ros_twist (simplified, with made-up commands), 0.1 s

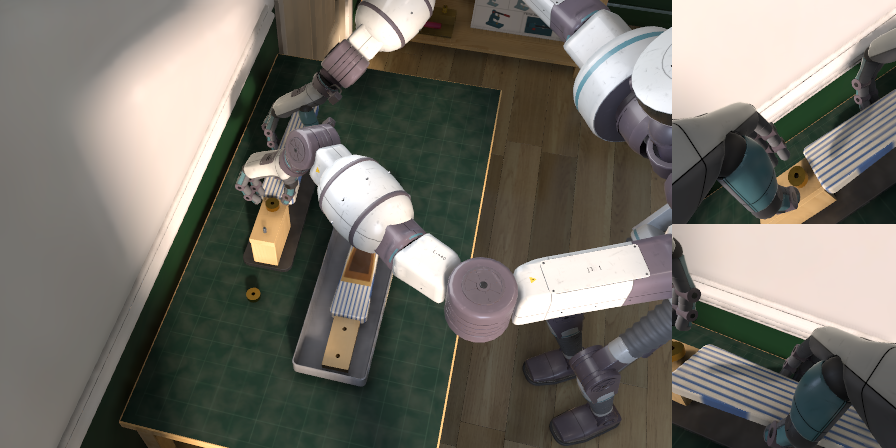R 741 -480 117, 15 28 -95, 89 -46 0, 63, tips 21 12 153, 30 96 154, 6 95 154. L 825 -308 168, 0 1 -100, -84 55 1, 41, tips 22 -27 153, 30 -89 155, 6 -89 154. Base. Camera 942 724 1503, -14 -56 -82, -96 27 -2

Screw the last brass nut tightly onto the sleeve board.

right_twist: {linear: {x: 0.000, y: 0.000, z: 0.000}, angular: {x: 0.00, y: 0.00, z: 0.00}}
right_gripper: {position: 0.049}
right_thumb: {thumb_x: 0.000, thumb_y: 0.000, thumb_z: 0.000}
right_index: {index_x: 0.000, index_y: 0.000, index_z: 0.000}
right_middle: {middle_x: 0.000, middle_y: 0.000, middle_z: 0.000}
left_twist: {linear: {x: 0.106, y: 0.178, z: 0.014}, angular: {x: 0.02, y: 0.00, z: -0.56}}
left_gripper: {position: 0.040}
left_thumb: {thumb_x: 0.000, thumb_y: 0.000, thumb_z: 0.000}
left_index: {index_x: 0.000, index_y: 0.000, index_z: 0.000}
left_middle: {middle_x: 0.000, middle_y: 0.000, middle_z: 0.000}
cmd_vel: {linear: {x: 0.000, y: 0.000}, angular: {z: 0.00}}
